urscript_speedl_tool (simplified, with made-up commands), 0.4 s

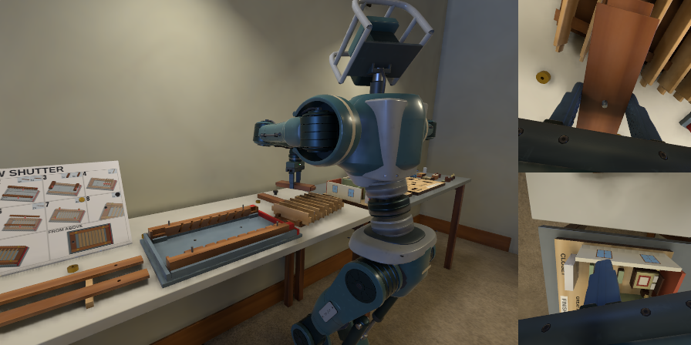R 462 231 1201, 0 100 0, -82 1 57, 0. L 177 285 1154, 0 100 0, -58 0 -81, 54. Base. Camera 388, 0 19 98, 100 0 0

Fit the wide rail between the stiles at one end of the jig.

right: speedl(in_tool([0.000, 0.000, 0.000, 0.00, 0.00, 0.00]), a=5)
right: rq_move(254)
left: speedl(in_tool([0.000, 0.000, 0.000, 0.00, 0.00, 0.00]), a=5)
left: rq_move(151)
set_base([0.030, 0.039, 0.287])
